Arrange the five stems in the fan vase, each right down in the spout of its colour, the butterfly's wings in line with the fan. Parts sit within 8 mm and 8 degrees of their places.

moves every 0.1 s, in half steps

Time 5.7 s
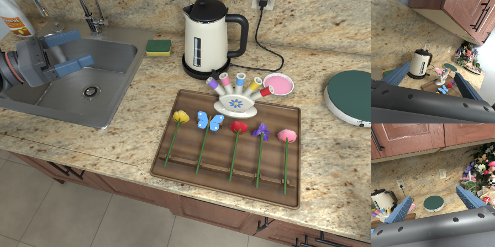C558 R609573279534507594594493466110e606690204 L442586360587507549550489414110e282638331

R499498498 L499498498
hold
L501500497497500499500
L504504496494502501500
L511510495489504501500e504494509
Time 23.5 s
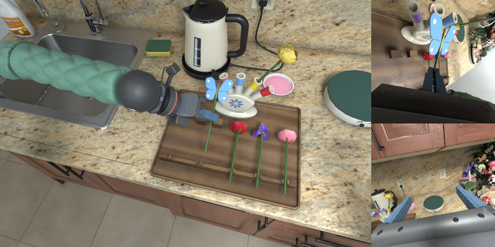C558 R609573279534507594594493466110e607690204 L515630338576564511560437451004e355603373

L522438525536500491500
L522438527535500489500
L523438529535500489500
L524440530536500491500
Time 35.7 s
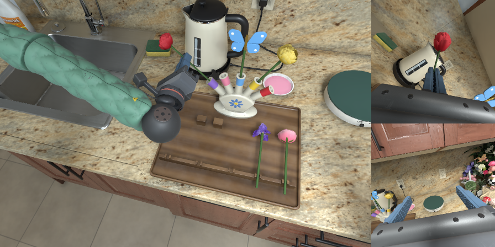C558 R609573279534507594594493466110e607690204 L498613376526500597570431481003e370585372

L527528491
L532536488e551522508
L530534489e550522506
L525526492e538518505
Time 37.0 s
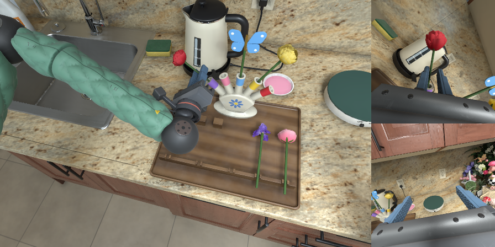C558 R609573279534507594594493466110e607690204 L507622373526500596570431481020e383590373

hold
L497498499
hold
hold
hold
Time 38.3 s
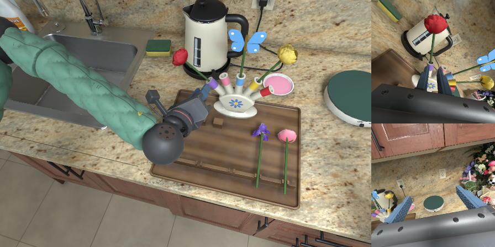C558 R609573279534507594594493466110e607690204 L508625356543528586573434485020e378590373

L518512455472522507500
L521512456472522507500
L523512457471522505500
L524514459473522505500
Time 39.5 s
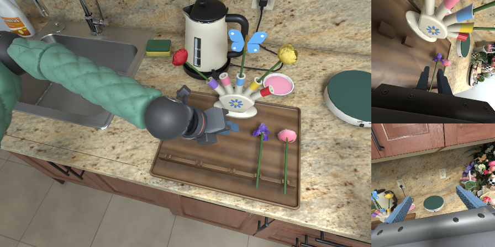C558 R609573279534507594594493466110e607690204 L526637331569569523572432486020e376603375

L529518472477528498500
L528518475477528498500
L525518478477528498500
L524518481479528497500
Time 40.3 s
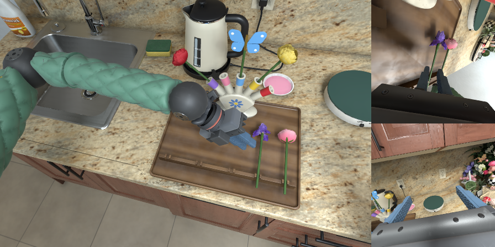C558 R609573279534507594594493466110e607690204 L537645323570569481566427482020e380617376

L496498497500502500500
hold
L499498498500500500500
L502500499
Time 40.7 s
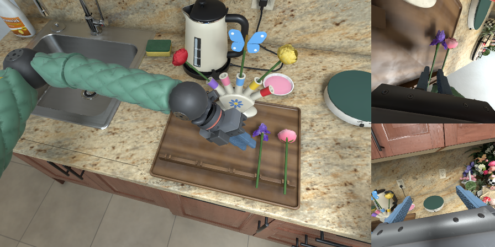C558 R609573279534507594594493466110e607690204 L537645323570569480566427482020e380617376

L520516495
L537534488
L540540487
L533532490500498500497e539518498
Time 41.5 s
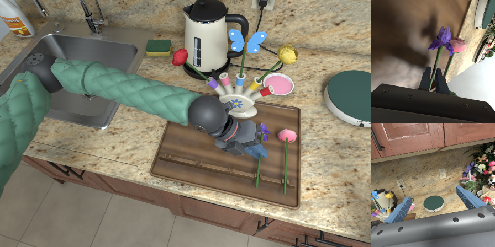C558 R609573279534507594594493466110e606690204 L547655320570569481566427482013e390622375

L497496499
L497496499500500500497
L497496499
L497496499500500500497
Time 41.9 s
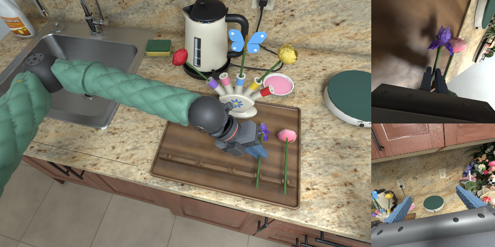C558 R609573279534507594594493466110e606690204 L547655320570569481566427482010e390622375

hold
hold
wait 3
L489486496
L480470496502500499500
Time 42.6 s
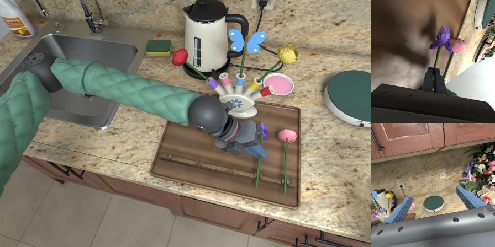C558 R609573279534507594594493466110e606690204 L546654320570569481566427482005e390621375

L470450502513496496500
L459436507525490492500
L455430513531486491500
L461436520531484491500
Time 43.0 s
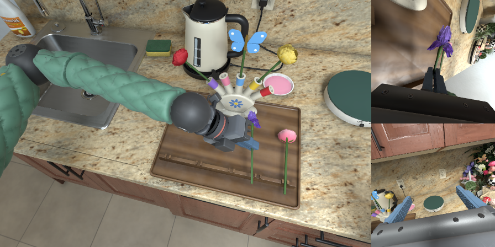C558 R609573279534507594594493466110e606690204 L539642322574567496564427475005e383612376

L462438526533484490500
L462438530531484491500
L461436533532482493497
L461438538532482493500
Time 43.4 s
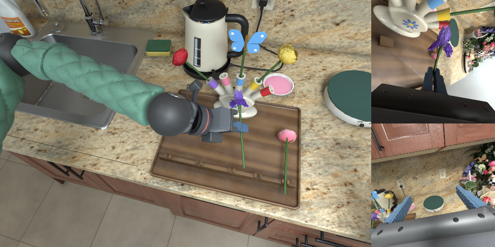C558 R609573279534507594594493466110e606690204 L531629329578559521563430466005e377603375

L462438541532480493500
L462438544532480493508
L463440546532480493500
L463442547530478494497
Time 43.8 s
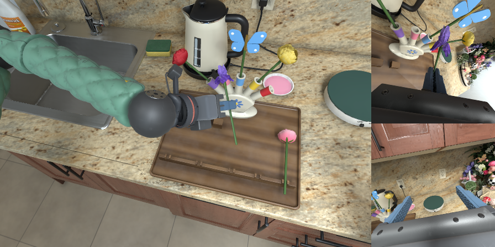C558 R609573279534507594594493466110e606690204 L523617339576547545564436459003e371595374

L466444548531478495500
L469448549531478495500e492464493
L470452551531476495508e495466494
L471454550530476498500e504478496
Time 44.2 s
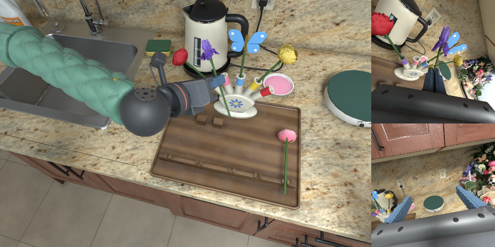C558 R609573279534507594594493466110e606690204 L517605350568531566569443456002e368586372

L475460548531476500508e510482497
L478464549530476498500e516482496
L481470547530476498500e521482496
L487476545530476501500
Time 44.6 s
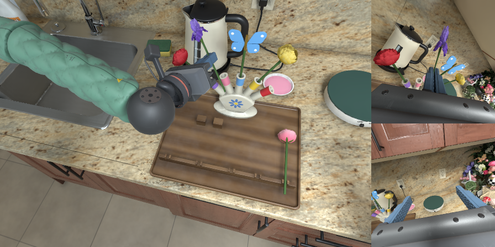C558 R609573279534507594594493466110e606690204 L513598361555514582576452457002e370581371

L491482540530476503500
L495488538529476504500
L497496535523482502508
L502500526514488502500
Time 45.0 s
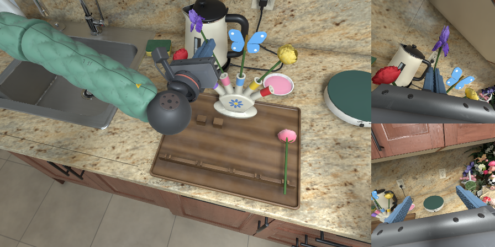C558 R610573279534507594594493466110e606690204 L512596370541497591584462461003e376578371

L500500513507494501500
hold
hold
hold
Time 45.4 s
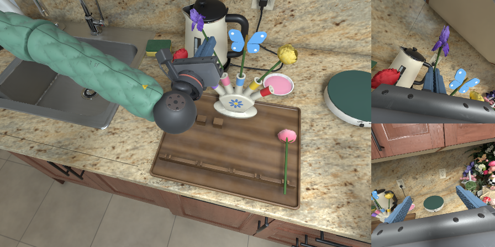C558 R609573279534507594594493466110e606690204 L513597371539494592585463462003e378578371

L497498499500500500508
hold
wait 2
L497500499488504504500
L497502499479508508500
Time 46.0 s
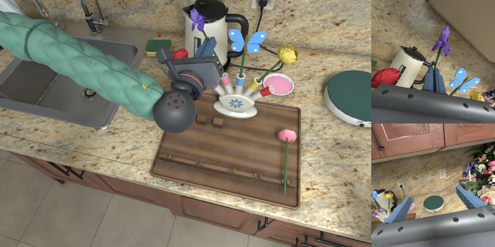C558 R609573279534507594594493466110e606690204 L513597372540498592585463463003e377579371

L496504500483506506500
L497504499
L502506499
L505510497
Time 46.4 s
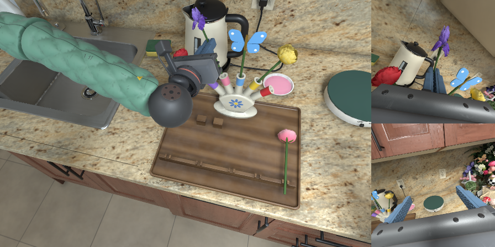C558 R609573279534507594594493466110e606690204 L513599372542506591585463463003e375579371

L505518497
L507526496e521514505
L513538494
L516546492
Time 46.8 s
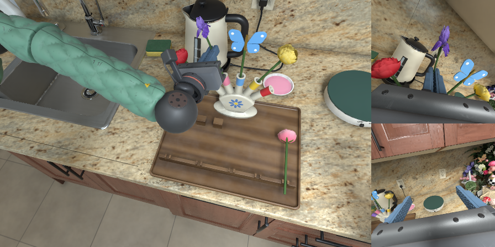C558 R609573279534507594594493466110e606690204 L516605371542506591585463463003e379582372

L516546492
L512536496
L505522497
L502508495
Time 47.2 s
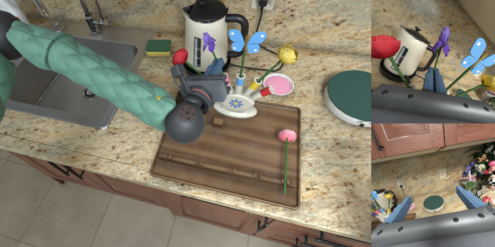C558 R609573279534507594594493466110e606690204 L519613370542506591585463463003e384587373

L498502496
hold
hold
hold
L497496499500500500517
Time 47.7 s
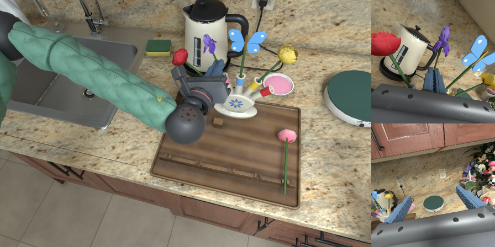C558 R609573279534507594594493466110e606690204 L519614370542506591585463463003e384587373

hold
hold
hold
hold
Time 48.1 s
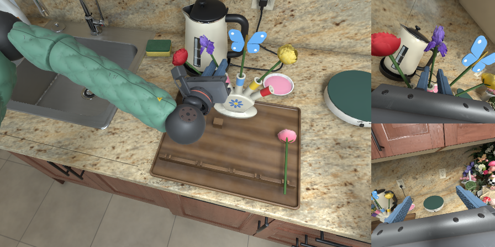C558 R609573279534507594594493466110e606690204 L519614370542506591585463463020e384587373

hold
hold
hold
hold
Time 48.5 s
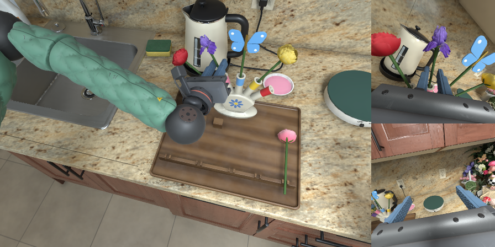C558 R609573279534507594594493466110e606690204 L519614370542506591585463463020e384587373

hold
L490498476
L483498453497502499500e507502501
L485502434487510497500e498506501
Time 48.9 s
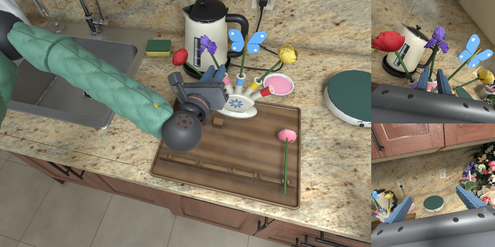C558 R609573279534507594594493466110e606690204 L517614364543507590585462462020e384587373

L492506426477518494500e488518504
L500514428472522494500
L508516436470524495500
L518520442471524496500
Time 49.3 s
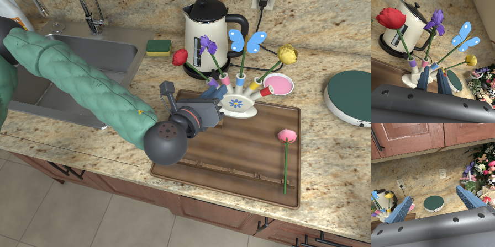C558 R609573279534507594594493466110e606690204 L518618349558523578576451458020e382591374

L523524444470524497500
L529526447470524499500
L533528450470524499500
L538530452469524500500
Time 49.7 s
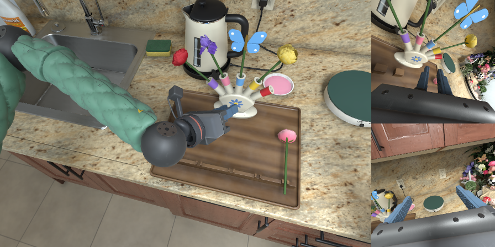C558 R609573279534507594594493466110e606690204 L525624338570539560569441458020e382598375

L540532455469524500500e513532503
L542530459470522502500e517530503
L543532461470522504500
L546534463469522505500
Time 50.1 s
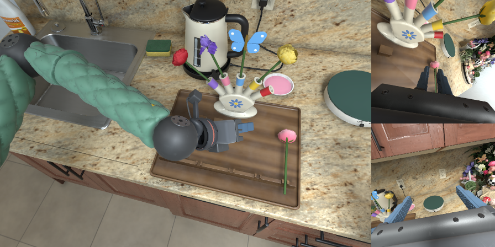C558 R609573279534507594594493466110e606690204 L535632329577552537564433461020e386605375

L544532467469520505500
L543530470467520505500
L540528473467520505500
L538528477467520505500
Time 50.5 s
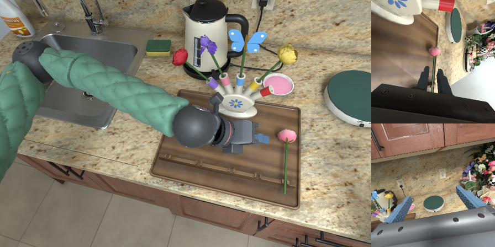C558 R609573279534507594594493466110e606690204 L545639323578562512562428469020e391611375

L535524480468518507500
L531520482466518508500
L524518486468516507500
L519514488474512506500
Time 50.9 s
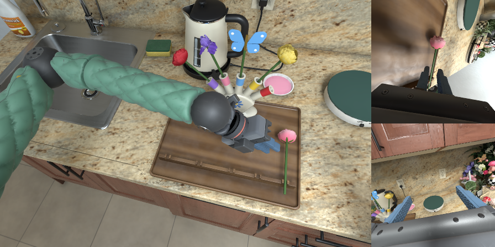C558 R609573279534507594594493466110e606690204 L551644319574566487563425480020e395616375

L512510492482508505500
L505504493490504503500
L499500498
hold
hold
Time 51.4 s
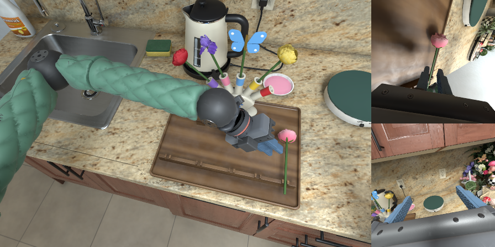C558 R609573279534507594594493466110e606690204 L553646319572567481564425483020e396619375

L519516493
L538534487
L542540486
L534530492500500500497e541516493
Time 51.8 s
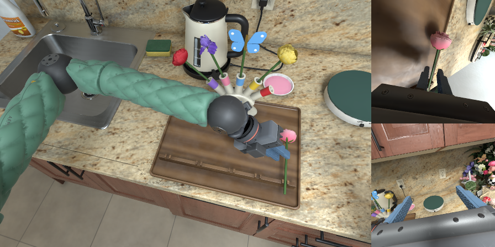C558 R610573279535507594594493466110e606690204 L560652317572567481565426482020e403622374

L521516492500500500496
L509506496
L501500497500500500497
hold
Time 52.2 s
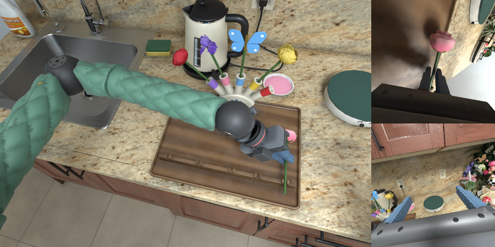C558 R609573279534507594594493466110e606690204 L563655316572567480565426483013e406623373

hold
L499498498502500499497
hold
L496496497499500498497
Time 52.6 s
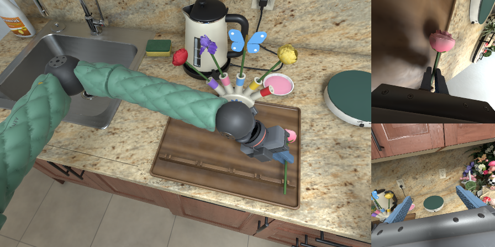C558 R609573279534507594594493466110e606690204 L563655316572567481565426482010e407623373

hold
L497498499500500500500
hold
hold
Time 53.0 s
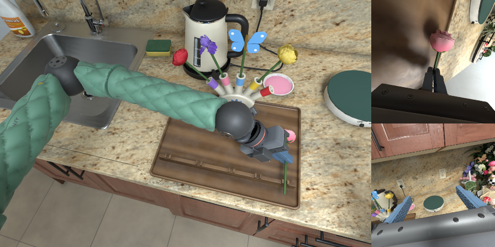C558 R609573279534507594594493466110e606690204 L563655316572567480564426482005e406623373

hold
L497482499
L496468502505502502500
L498456505516508505500
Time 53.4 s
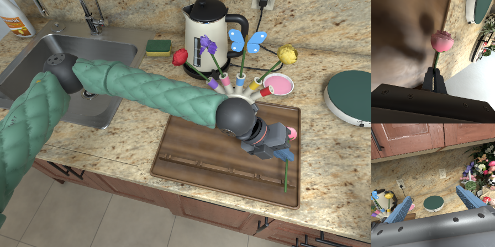C558 R609573279534507594594493466110e606690204 L563651317571568482565427479005e407621373

L502452508526514512500
L502452513533514512500
L501458515535514512500
L502460517535514512500
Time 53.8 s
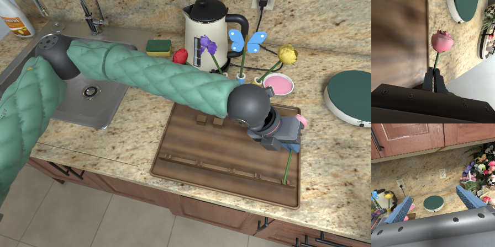C558 R609573279534507594594493466110e606690204 L564642319563577492567440456004e412605372

L503460519534514510500
L504458521536514509500
L505460522536512509500e529436483
L505460524535510507500e529438481
